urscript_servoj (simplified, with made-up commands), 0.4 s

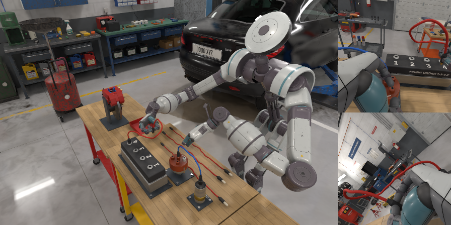R joints 56 42 -32 94 116 -36 22, 778 -117 229, -11 99 -13, 99 11 1, 0, tips 25 43 133, 27 70 135, 9 56 79. L joints 72 43 -58 134 25 -86 110, 630 22 200, 23 -54 -81, -91 -42 3, 15, tips 24 -33 133, 25 -83 136, 9 -54 93. Torso joints 468. Base. Camera 1139 884 1009, -36 -77 -52, -90 44 -4
right: servoj([0.9752, 0.7376, -0.5551, 1.6391, 2.0235, -0.6359, 0.3831])
right: rq_move(255)
right: set_thumb([0.025, 0.043, 0.133])
right: set_index([0.027, 0.070, 0.135])
right: set_middle([0.009, 0.056, 0.079])
left: servoj([1.2486, 0.7440, -1.0184, 2.3346, 0.4300, -1.4966, 1.9209])
left: rq_move(222)
left: set_thumb([0.024, -0.033, 0.133])
left: set_index([0.025, -0.083, 0.136])
left: set_middle([0.009, -0.054, 0.093])
set_torso([0.468])
set_base([0.000, 0.000, 0.0000])

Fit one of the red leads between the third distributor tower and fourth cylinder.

right: servoj([0.9540, 0.6617, -0.5881, 1.6677, 2.0163, -0.5976, 0.3803])
right: rq_move(254)
right: set_thumb([0.031, 0.067, 0.120])
right: set_index([0.033, 0.046, 0.118])
left: servoj([1.2564, 1.0034, -0.9696, 2.4178, 0.6631, -1.3885, 1.7118])
left: set_thumb([0.025, -0.032, 0.133])
set_base([0.000, 0.000, -0.0002])
